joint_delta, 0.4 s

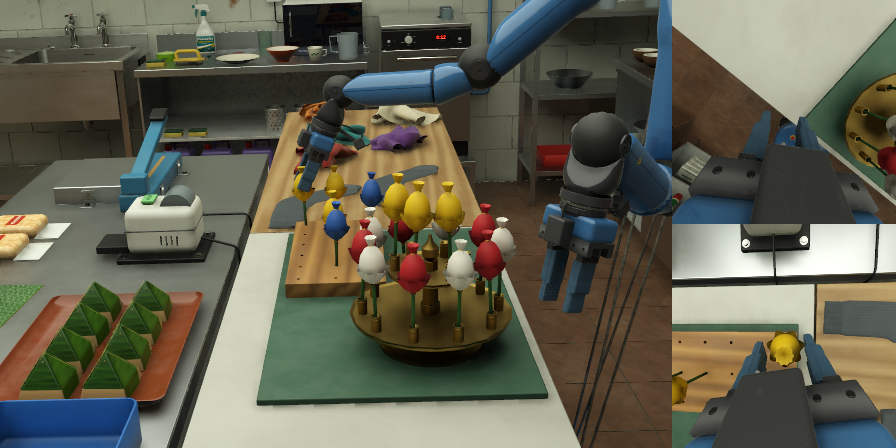R joints 12 41 45 10 -63 -25, 741 -324 147, 41 7 -91, 17 -98 0, 54. L joints 52 1 122 6 -110 -19, 333 502 218, 21 12 -97, 50 -87 0, 38. Torso joints 842. Base. Camera 605 1625 738, 3 -94 -34, -100 -2 -4

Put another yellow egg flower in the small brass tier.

R500512446504542491488 B500500500
